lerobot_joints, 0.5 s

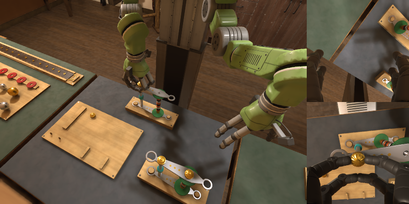R joints -34 -41 83 72 118 150 66, 350 -18 1030, 0 0 -100, 7 100 0, 20, tips 18 -17 131, 18 18 131, -18 5 130, -18 -6 130. L joints 30 -21 85 54 107 162 -157, 422 395 1081, 0 0 -100, 59 -81 0, 126, tips 18 74 147, 18 -74 147, -18 -74 147, -18 74 147. Torso joints 836. Base. Camera 768 258 1540, -57 -28 -77, -45 89 1
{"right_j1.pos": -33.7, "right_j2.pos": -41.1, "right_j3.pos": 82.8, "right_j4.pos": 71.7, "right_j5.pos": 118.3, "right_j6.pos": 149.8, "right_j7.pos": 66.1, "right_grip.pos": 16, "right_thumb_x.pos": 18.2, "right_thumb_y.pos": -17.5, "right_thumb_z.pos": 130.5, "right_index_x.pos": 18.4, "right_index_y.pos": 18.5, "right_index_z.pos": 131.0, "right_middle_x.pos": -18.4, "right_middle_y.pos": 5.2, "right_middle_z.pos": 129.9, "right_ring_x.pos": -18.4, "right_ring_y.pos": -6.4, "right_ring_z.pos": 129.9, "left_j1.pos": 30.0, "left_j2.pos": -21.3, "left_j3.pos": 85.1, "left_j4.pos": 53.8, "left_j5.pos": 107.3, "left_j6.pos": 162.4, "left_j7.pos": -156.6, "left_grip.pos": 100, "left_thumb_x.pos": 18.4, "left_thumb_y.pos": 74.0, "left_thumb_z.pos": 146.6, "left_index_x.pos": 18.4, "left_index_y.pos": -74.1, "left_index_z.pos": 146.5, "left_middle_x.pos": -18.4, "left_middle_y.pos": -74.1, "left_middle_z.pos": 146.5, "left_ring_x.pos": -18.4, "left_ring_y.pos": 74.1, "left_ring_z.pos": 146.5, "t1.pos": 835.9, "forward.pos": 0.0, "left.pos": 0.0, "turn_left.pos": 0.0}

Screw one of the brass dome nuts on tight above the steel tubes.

{"right_j1.pos": -32.8, "right_j2.pos": -45.1, "right_j3.pos": 82.5, "right_j4.pos": 76.8, "right_j5.pos": 116.9, "right_j6.pos": 151.2, "right_j7.pos": 128.1, "right_grip.pos": 4, "right_thumb_x.pos": 18.2, "right_thumb_y.pos": -11.5, "right_thumb_z.pos": 127.9, "right_index_x.pos": 18.4, "right_index_y.pos": 8.1, "right_index_z.pos": 126.5, "right_middle_x.pos": -18.4, "right_middle_y.pos": -2.9, "right_middle_z.pos": 125.5, "right_ring_x.pos": -18.4, "right_ring_y.pos": 2.5, "right_ring_z.pos": 125.0, "left_j1.pos": 30.1, "left_j2.pos": -21.3, "left_j3.pos": 85.6, "left_j4.pos": 53.4, "left_j5.pos": 107.1, "left_j6.pos": 162.6, "left_j7.pos": -156.8, "left_grip.pos": 100, "left_thumb_x.pos": 18.4, "left_thumb_y.pos": 74.0, "left_thumb_z.pos": 146.6, "left_index_x.pos": 18.4, "left_index_y.pos": -74.1, "left_index_z.pos": 146.5, "left_middle_x.pos": -18.4, "left_middle_y.pos": -74.1, "left_middle_z.pos": 146.5, "left_ring_x.pos": -18.4, "left_ring_y.pos": 74.1, "left_ring_z.pos": 146.5, "t1.pos": 834.1, "forward.pos": 0.0, "left.pos": 0.0, "turn_left.pos": 0.0}
